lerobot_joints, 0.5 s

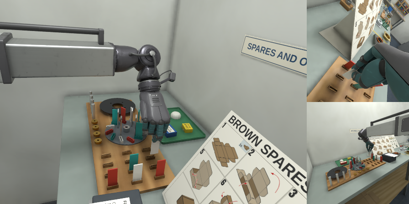R joints 8 88 208 -34 -90 93, 729 -194 981, 1 5 -100, -17 -98 -5, 0, tips 15 41 122, 23 54 121, 6 54 122, -8 28 66, -17 30 58. Torso joints 705. Base. Camera 439 -605 1335, 49 76 -43, 86 -50 9
{"j1.pos": 7.7, "j2.pos": 88.4, "j3.pos": 208.1, "j4.pos": -33.9, "j5.pos": -90.0, "j6.pos": 92.6, "grip.pos": 0, "thumb_x.pos": 14.6, "thumb_y.pos": 40.5, "thumb_z.pos": 121.5, "index_x.pos": 23.1, "index_y.pos": 53.7, "index_z.pos": 120.9, "middle_x.pos": 5.9, "middle_y.pos": 54.4, "middle_z.pos": 122.4, "ring_x.pos": -7.7, "ring_y.pos": 27.9, "ring_z.pos": 66.2, "little_x.pos": -16.9, "little_y.pos": 30.4, "little_z.pos": 57.6, "t1.pos": 705.2, "forward.pos": 0.0, "left.pos": 0.0, "turn_left.pos": 0.0}

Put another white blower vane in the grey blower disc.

{"j1.pos": -0.7, "j2.pos": 93.6, "j3.pos": 178.8, "j4.pos": -35.2, "j5.pos": -97.6, "j6.pos": 94.8, "grip.pos": 0, "thumb_x.pos": 17.0, "thumb_y.pos": 52.7, "thumb_z.pos": 116.5, "index_x.pos": 22.1, "index_y.pos": 48.7, "index_z.pos": 118.8, "middle_x.pos": 5.5, "middle_y.pos": 48.5, "middle_z.pos": 119.6, "ring_x.pos": -7.8, "ring_y.pos": 28.3, "ring_z.pos": 64.3, "little_x.pos": -16.6, "little_y.pos": 30.9, "little_z.pos": 57.4, "t1.pos": 705.1, "forward.pos": 0.0, "left.pos": 0.0, "turn_left.pos": 0.0}
